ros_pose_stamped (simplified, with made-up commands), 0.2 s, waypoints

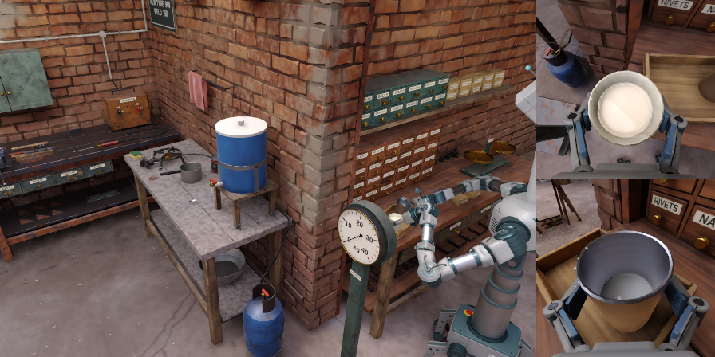R 592 -124 74, 75 55 -38, 59 -81 0, 96. L 553 127 148, 74 -13 -66, -17 -98 0, 71. Base. Camera 100 1854 1313, 52 -71 -48, -81 -59 -1
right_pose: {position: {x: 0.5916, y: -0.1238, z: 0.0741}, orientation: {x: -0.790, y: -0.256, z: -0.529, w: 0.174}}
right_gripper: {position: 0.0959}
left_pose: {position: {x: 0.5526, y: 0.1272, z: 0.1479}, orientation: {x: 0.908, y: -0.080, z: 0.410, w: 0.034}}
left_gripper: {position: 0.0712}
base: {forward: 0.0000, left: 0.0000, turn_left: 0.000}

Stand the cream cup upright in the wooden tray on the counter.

right_pose: {position: {x: 0.5780, y: -0.1336, z: 0.0803}, orientation: {x: -0.789, y: -0.256, z: -0.530, w: 0.173}}
right_gripper: {position: 0.0960}
left_pose: {position: {x: 0.5590, y: 0.1102, z: 0.1468}, orientation: {x: 0.906, y: -0.103, z: 0.408, w: 0.044}}
left_gripper: {position: 0.0655}
base: {forward: 0.0001, left: 0.0001, turn_left: 0.000}
